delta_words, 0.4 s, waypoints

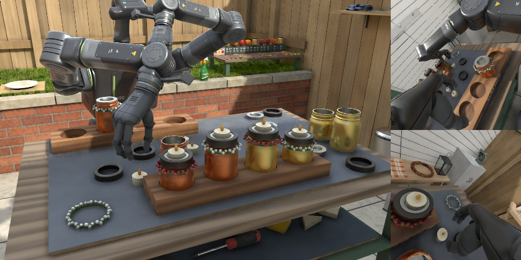R -138 331 729, -1 100 -1, -57 -2 -82, 48, tips 15 15 124, 24 78 126, 6 78 125, -10 40 66, -21 39 59. L -128 209 1116, 0 100 -2, 10 2 99, 75, tips 15 -2 124, 24 -91 125, 6 -92 125, -10 -41 65, -21 -39 60. Base. Camera 1290, 0 36 93, 100 0 0

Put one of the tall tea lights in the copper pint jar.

R right 2 down 17 near 1 cw 1t500499500i500500500m500500500r500500500l500500500 L right 51 down 2 away 38 ccw 1 close 1t500499500i500500500m500499500r500500501l500500500 B500500500
